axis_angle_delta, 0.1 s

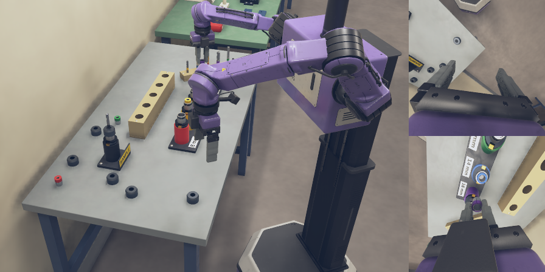R 270 -569 198, 1 1 -100, 100 -5 1, 24. L 513 156 321, 0 0 -100, 0 100 0, 94. Base. Camera 869 1127 1125, -27 -75 -60, -94 33 1

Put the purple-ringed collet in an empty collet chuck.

right position: -2.3 -3.1 -1.7; rotation: -0.76 0.64 -0.05 0.4; gripper: 0.0
left position: 0.0 0.0 0.0
base: 0.0 0.0 0.0
